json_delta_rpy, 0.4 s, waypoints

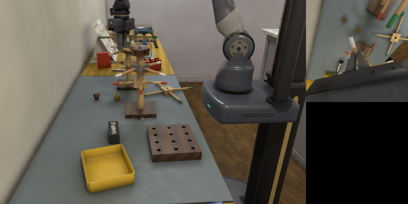R 511 -144 1069, 3 -2 -100, -71 -71 -1, 9. Base. Camera 462 1009 1323, -7 -91 -40, -100 7 1

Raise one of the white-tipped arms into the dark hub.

{"arm": {"position": {"x": -10.7, "y": 11.0, "z": 3.2}, "rotation": {"roll": 0.1, "pitch": 0.2, "yaw": 0.0}, "grip": 0.00}, "base": {"forward": 0.1, "left": -0.1, "turn_left": 0.0}}
